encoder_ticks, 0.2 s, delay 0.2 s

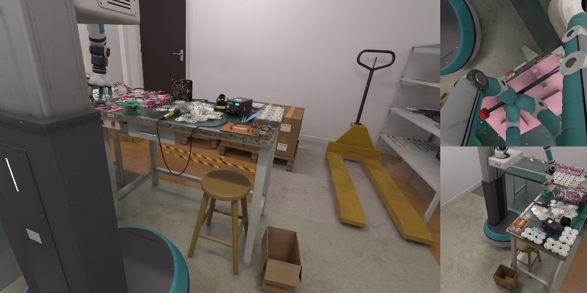R joints -43 68 88 19 27 25, 420 390 782, -14 8 -99, 99 2 -14, 2, tips 0 -8 132, 96 -31 143, 6 7 134, -6 7 133, -95 -31 142. Torso joints 825. Base. Camera -391 -547 1047, 87 30 -39, 35 -93 6
1556,2824,3053,2263,2360,2332,2,0,-8,132,96,-31,143,6,7,134,-6,7,133,-95,-31,142,825,0,0,2048

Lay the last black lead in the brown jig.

1557,2809,3063,2259,2365,2336,0,0,-4,130,99,-32,140,2,3,130,-3,3,130,-89,-29,145,825,0,0,2048
